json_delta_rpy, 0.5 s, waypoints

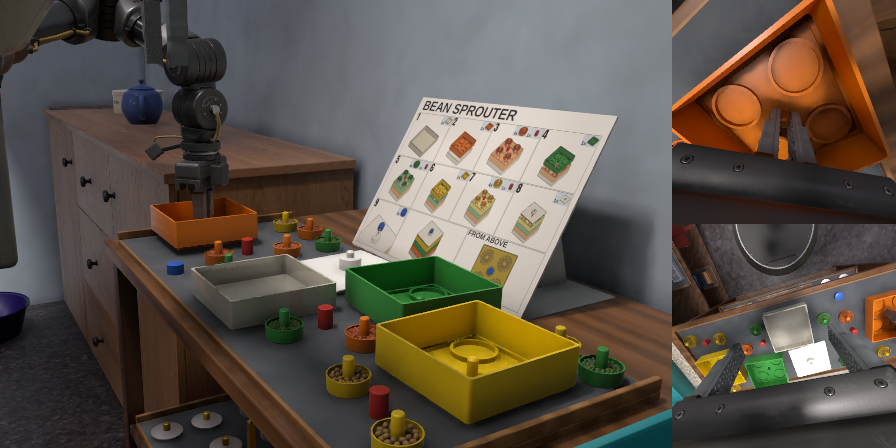R 318 -23 338, 0 0 -100, 2 100 0, 100. L 462 305 40, 0 0 -100, 71 71 0, 11. Camera 99 -833 341, 47 85 -24, 88 -48 1

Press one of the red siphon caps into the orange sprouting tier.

{"right": {"position": {"x": 24.9, "y": -84.3, "z": -67.9}, "rotation": {"roll": 0.0, "pitch": 0.0, "yaw": -11.3}, "grip": 0.26}, "left": {"position": {"x": -7.2, "y": -81.4, "z": 52.2}, "rotation": {"roll": 0.3, "pitch": 0.0, "yaw": 0.3}, "grip": 0.00}}
